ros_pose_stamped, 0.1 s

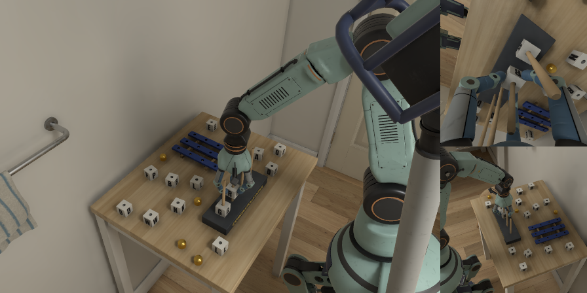R 351 45 94, -1 -1 -100, 99 -12 -1, 33, tips 0 -24 146, 22 11 147, -22 12 146. Base. Camera 100 727 880, 30 -69 -66, -91 -42 3
pose: {position: {x: 0.3515, y: 0.0454, z: 0.0944}, orientation: {x: 0.749, y: 0.663, z: -0.005, w: 0.001}}
gripper: {position: 0.0329}
thumb: {thumb_x: 0.0000, thumb_y: -0.0237, thumb_z: 0.1463}
index: {index_x: 0.0223, index_y: 0.0110, index_z: 0.1470}
middle: {middle_x: -0.0220, middle_y: 0.0116, middle_z: 0.1465}
base: {forward: 0.0000, left: 0.0000, turn_left: 0.000}

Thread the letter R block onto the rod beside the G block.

pose: {position: {x: 0.3515, y: 0.0454, z: 0.0814}, orientation: {x: 0.748, y: 0.663, z: -0.003, w: 0.002}}
gripper: {position: 0.0182}
thumb: {thumb_x: 0.0000, thumb_y: -0.0222, thumb_z: 0.1458}
index: {index_x: 0.0169, index_y: 0.0094, index_z: 0.1453}
middle: {middle_x: -0.0172, middle_y: 0.0098, middle_z: 0.1452}
base: {forward: -0.0001, left: 0.0000, turn_left: 0.000}
